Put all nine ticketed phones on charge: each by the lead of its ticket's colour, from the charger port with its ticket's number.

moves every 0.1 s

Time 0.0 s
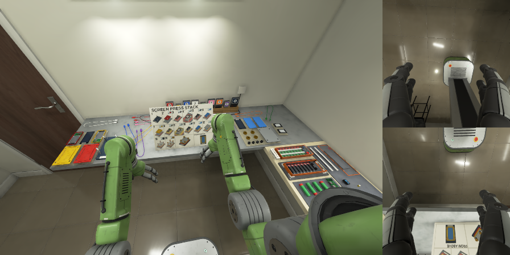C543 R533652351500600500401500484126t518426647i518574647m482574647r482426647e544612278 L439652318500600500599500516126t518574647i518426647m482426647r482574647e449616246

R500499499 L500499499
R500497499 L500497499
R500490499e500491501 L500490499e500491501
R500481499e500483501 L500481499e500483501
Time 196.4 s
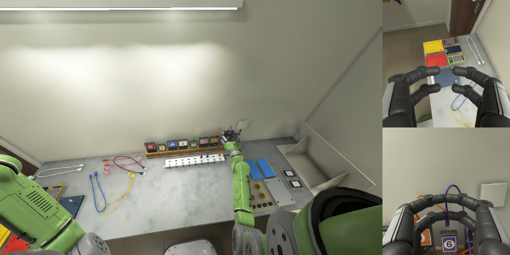C543 R560651399488488599599502512000t518493631i518506631m482508630r482493630e551649262 L343619288436577507511500599020t519518631i518482631m482482630r482518630e431620248

R500513510500499498500i500479484r500520485
R499508502t500515489i500478483m500479485r500521484
R499503500m500478485r500522484
Rt500513491i500481486m500481488r500519487
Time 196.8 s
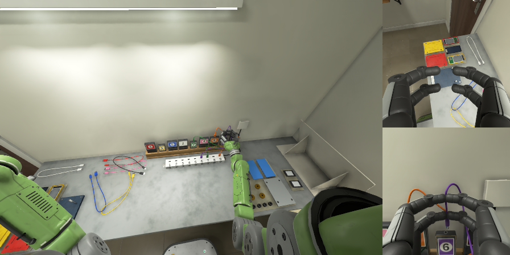C543 R560655402487488598599500513000t518494631i518506631m482508630r482493630e552648266 L343619288436577507511500599020t519518631i518482631m482482630r482518630e431620248

hold
R501500499m500481487
hold
hold
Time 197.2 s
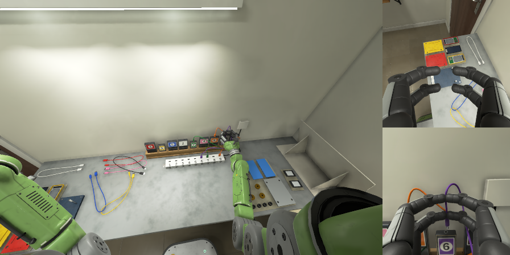C543 R560655402487488598599500513000t518493631i518506631m482508631r482493631e552648266 L343619288436577507511500599020t519518631i518482631m482482630r482518630e431620248

hold
R500501500499500501500
R500503501497500502500
R499504501497500502500
R499504501497500502500i500480486
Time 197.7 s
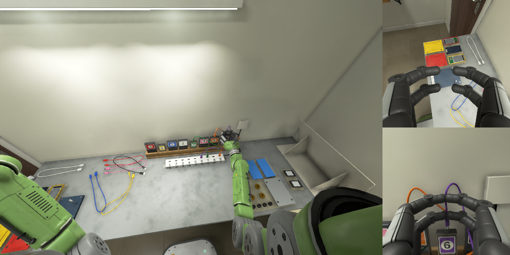C543 R559656403487491599599502513000t518493631i518506631m482508631r482493631e552648267 L343619288436577507511500599020t519518631i518482631m482482630r482518630e431620248

R500504500
R501504499
R501505499
R500504499
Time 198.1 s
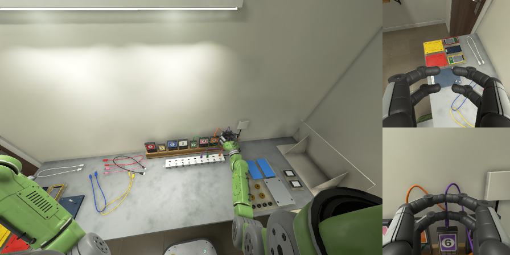C543 R559658403487492599599504513000t518493631i518506631m482508631r482493631e552648267 L343619288436577507511500599020t519518631i518482631m482482630r482518630e431620248

R500505499t500514489i500479483m500479485r500521484
R501507498t500517487i500475480m500476482r500524481
R502509498t500519484i500472476m500473478r500527477
R502511497t500521482i500470472m500470474r500530473
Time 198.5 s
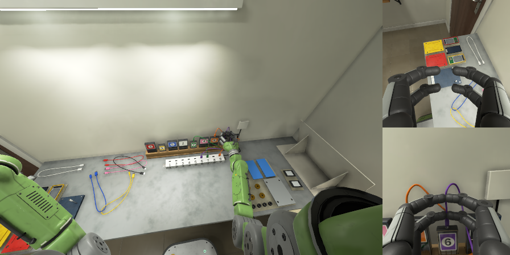C543 R559659404487492599599503513000t518494631i518506631m482508631r482493631e552648268 L343619289436577507511500599020t519518631i518482631m482482630r482518630e431620249

R501513497t500523479i500468468m500468470r500532469
R501515497i500467467m500467469r500533468
Rt500523478i500466466m500467468r500534467
Rt500524478i500466465m500466467r500534466
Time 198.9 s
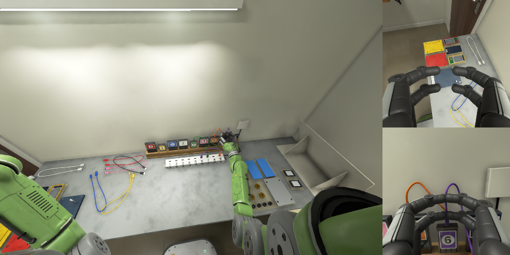C543 R560660404487491599599503513000t518494631i518506631m482508631r482493631e552648269 L343620289436577507511500599020t519518631i518482631m482482630r482518630e432620249

Rt500524477i500465464m500466466r500535465
hold
hold
R502508498
R501505498
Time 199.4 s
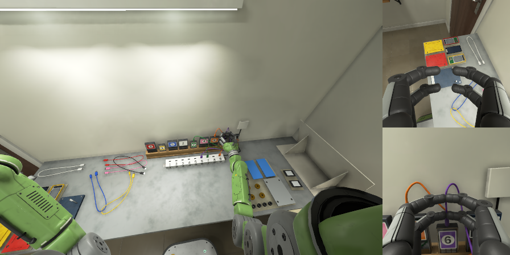C543 R560660404487491599599503513000t518494631i518506631m482507631r482493631e552648269 L343620289436577507511500599020t519518631i518482631m482482630r482518630e432620249

R501502498
R501500499
R501498499
R501497498
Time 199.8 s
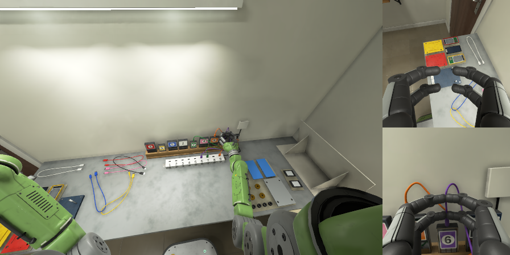C543 R559660403487492599599504513000t518494631i518506631m482508631r482493631e552648267 L343619289436577507511500599020t519518631i518482631m482482630r482518630e431620248

hold
R500497498
hold
hold
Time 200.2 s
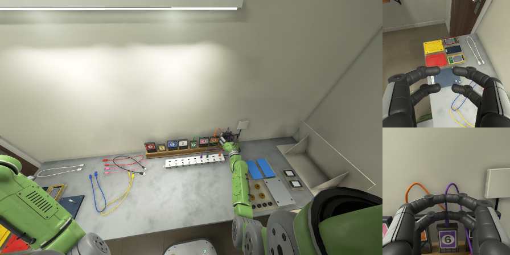C543 R559659403487492599599504513000t518494631i518506631m482508631r482493631e552648267 L343619288436577507511500599020t519518631i518482631m482482630r482518630e431620248

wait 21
R500499499
hold
hold
hold
hold
hold
hold
hold
hold
hold
hold
hold
hold
hold
hold
hold
hold
hold
hold
hold
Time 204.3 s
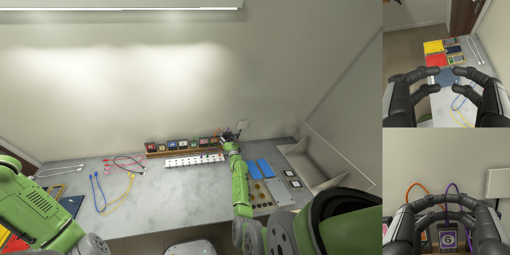C543 R559659403487492599599504513000t518494631i518506631m482508631r482493631e552648267 L343619288436577507511500599020t519518631i518482631m482482630r482518630e431620248

R500502499 L502502501503497498500t500499499i500502499m500502499r500498499
R500504499t500524478i500466465m500466467r500534466 L504506503506493496500t500496498i500507497m500507497r500493497
Rt500517485i500473476m500473477r500527477 L507511507510488494500t500499499i500502499m500502499r500498499
R501501497t500507494i500487491m500486491r500513491 L508514509513483492500t500496498i500507497m500507497r500493497
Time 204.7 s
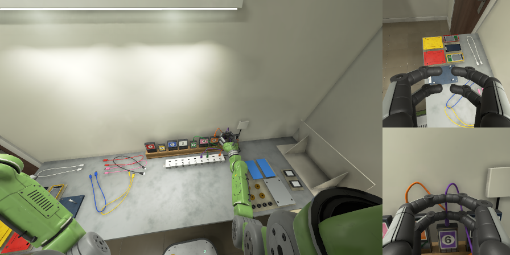C543 R559660403487492599599504513000t518494631i518505631m482508631r482493631e552648267 L345622290439579507501492600013t519515629i518486629m482486629r482514629e431620249

R502500489t500493499i500506499m500504499r500495499 L509517512515480490500t500501501i500498502m500497502r500502502
R504498478t500487499i500514499m500511499r500488499 L509518513516478490500i500497502
R509495466499505499500t500487499i500516499m500513499r500486499 L509520514515477490500
R517492460499511497500t500493501i500510501m500509501r500491501 L509519513515477490500
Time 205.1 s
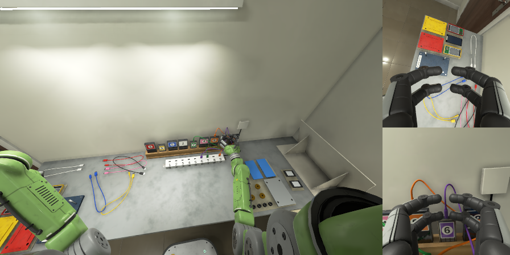C544 R561660395489493599599503511017t518483630i518516630m482516630r482484630e550649259 L348630295448585507469473591016t519516630i518484630m482484630r482516630e429621251

R531491468497519495500t500499501i500503501m500503501r500497501 L508519514514477489500
R543490481496524495500r500501501 L508518514513476489500
R548488493495524496500i500499500m500499500 L507517514511478490500
R546488499495522497500i500499500r500501500 L507515513509481492500
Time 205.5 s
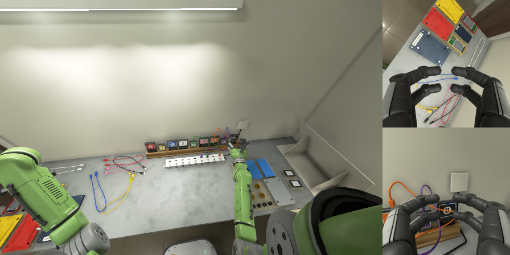C543 R577656387518499598598496482022t518481631i518519631m482519631r482482631e548648251 L352638302459591508437465570017t519516630i518484630m482484630r482516630e427623255

R546483501495522497500 L507514512508481492500
R548477500493525498500 L509516511508478491500
R548469498491527500500e504475522 L511518511508475489500
R541461492489528503500 L513518512507474489500
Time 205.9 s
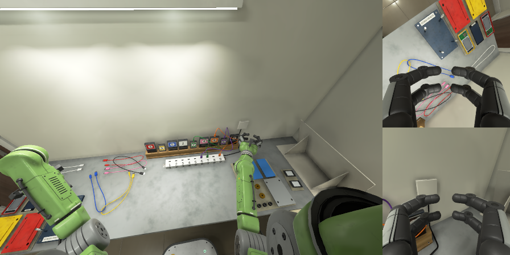C543 R597648386549506587587491452021t518482631i518518631m482518631r482482631e550639256 L355645307468595507415469543017t519516630i518484630m482484630r482516630e424624258

R532455484487527506500 L513518512507474489500
R526452475486525510500 L514520511506473490500
R523452467487522513500 L514519510504473490500
R521458458487519516500 L515519510503473490500
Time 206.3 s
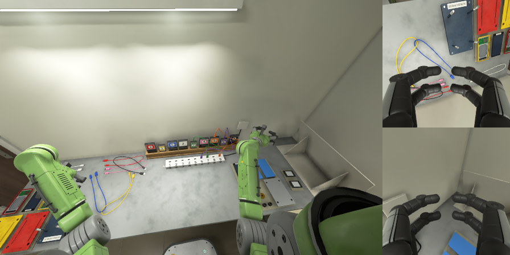C543 R609630376573527563567489427021t518482631i518518631m482518631r482482631e551629262 L361654312480598505402480505017t519516630i518484630m482484630r482516630e423626261

R521466451488517518500 L515519510502473490500
R520476446489515521500e505481505 L515519511501472490500
R522485443490514522500e508490506 L513518511501473491500e495500509
R526493443491513523500e512493507 L511516510500476492500
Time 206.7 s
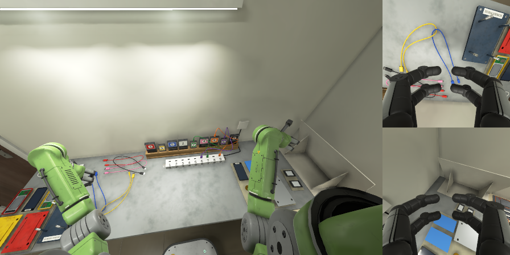C543 R618620355573555541553493415021t518482631i518518631m482518631r482482631e552621263 L367662317493600501406494466017t519516630i518484630m482484630r482516630e421626264

R530497448493512522500e517495511 L508512509500481494500e497498505
R531499457495510519500e519495513 L506509506500486496500e497502506
R530499469497507515500 L505505504500491498500
R525500479 L503502501500496499500
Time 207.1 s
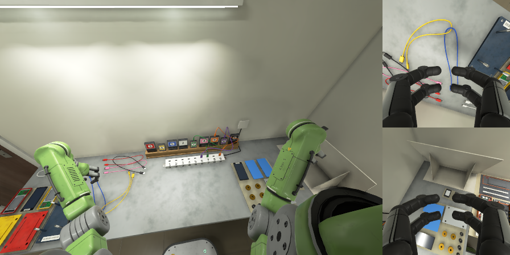C543 R629619337560575527542499409021t518482631i518518631m482518631r482482631e559617267 L370665320500600500415499447017t519516630i518484630m482484630r482516630e420625266

R518500486
hold
R502499497
R500499499
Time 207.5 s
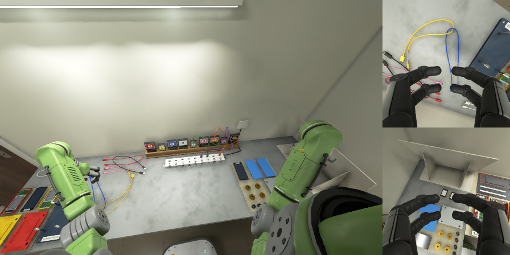C543 R634619333559577526541500409021t518482631i518518631m482518631r482482631e561617267 L370665320500600500416500446017t519516630i518484630m482484630r482516630e420625267

hold
hold
hold
L500499499
L499499499
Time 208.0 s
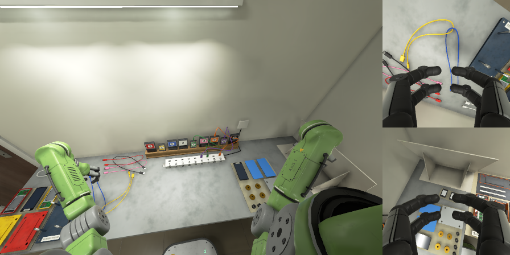C543 R634619333559577526541500409021t518482631i518518631m482518631r482482631e561617267 L370665320500600500416500446017t519516630i518484630m482484630r482516630e420625266

hold
hold
hold
B500502500
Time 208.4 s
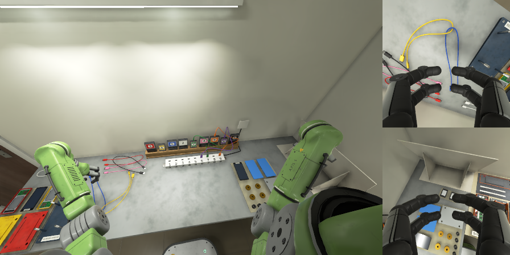C543 R634619333559577526541500409021t518482631i518518631m482518631r482482631e561617267 L370665320500600500416500446017t519516630i518484630m482484630r482516630e420625267

B501511500
B502526500
B503540500
B503547500
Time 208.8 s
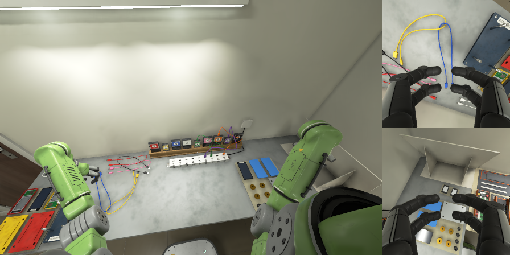C543 R632620333558577526541500409021t518482631i518518631m482518631r482482631e556617266 L368664320499600500416499446017t519516630i518484630m482484630r482516630e416625266

L492504498 B504547500
B503539500
B502525500
hold
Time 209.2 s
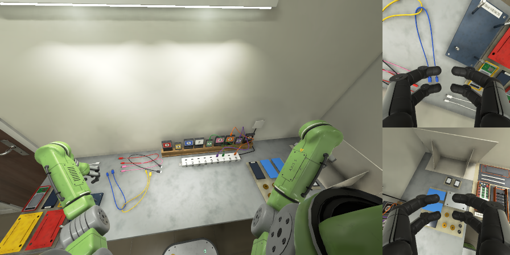C543 R636617333560576526541499409021t518482631i518518631m482518631r482482631e566617267 L372666321501600500416501446017t519516630i518484630m482484630r482516630e425625267

hold
hold
hold
hold
